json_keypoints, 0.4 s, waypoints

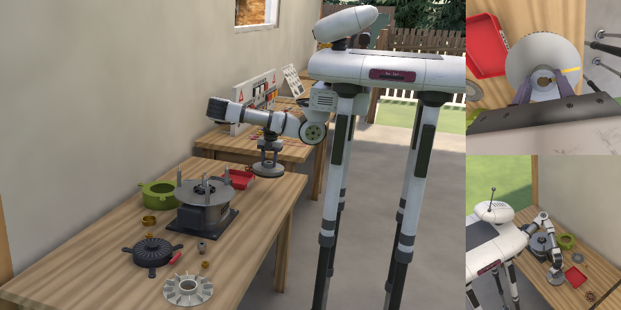R 461 -238 152, 1 0 -100, -100 -1 -1, 44. Base. Camera -17 1576 850, 32 -89 -33, -94 -35 3
{"arm": {"points": [459.5, -238.7, 272.4, 492.7, -237.7, 152.7, 428.5, -238.7, 152.1]}, "base": [0.0, 0.0, 0.000]}

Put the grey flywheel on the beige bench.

{"arm": {"points": [448.2, -256.9, 174.2, 476.6, -256.0, 54.5, 422.3, -256.2, 53.9]}, "base": [0.0, 0.4, 0.000]}
